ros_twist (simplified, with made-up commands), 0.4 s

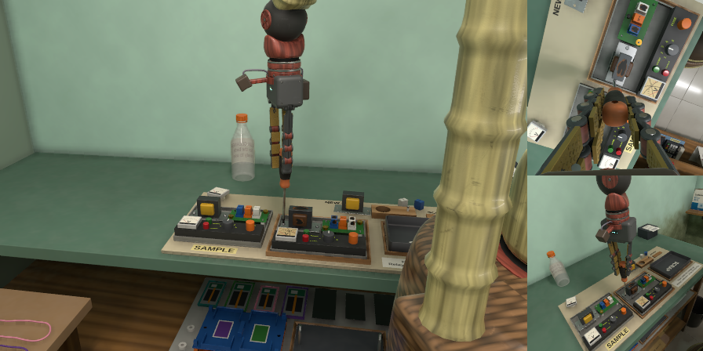R 582 169 1052, 0 -1 -100, -100 -2 0, 25. Base. Camera -277 392 1375, 91 -19 -37, -21 -98 -1

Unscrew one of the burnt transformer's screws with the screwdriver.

twist: {linear: {x: 0.001, y: -0.001, z: 0.000}, angular: {x: 0.00, y: 0.01, z: 1.96}}
gripper: {position: 0.016}
cmd_vel: {linear: {x: 0.000, y: 0.000}, angular: {z: 0.000}}
